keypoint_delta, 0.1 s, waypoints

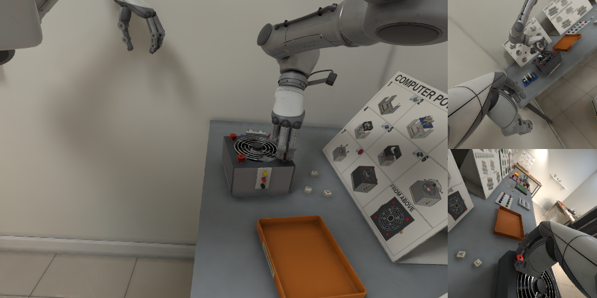R 165 329 564, -2 100 -5, -28 -5 -96, 10, tips 16 36 134, 25 64 135, 6 61 135, -11 46 60. L -224 168 836, 0 100 0, -100 0 10, 49, tips 13 -18 134, 25 -84 135, 6 -84 135, -11 -84 131. Base. Camera 438, 3 50 86, 100 -7 0

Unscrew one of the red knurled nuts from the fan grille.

R500498500498499490502500510t500503500i499499500m500499500r500499501 L500500499496500501506500502t500500500i500500500m500500500r500500500 B501500500
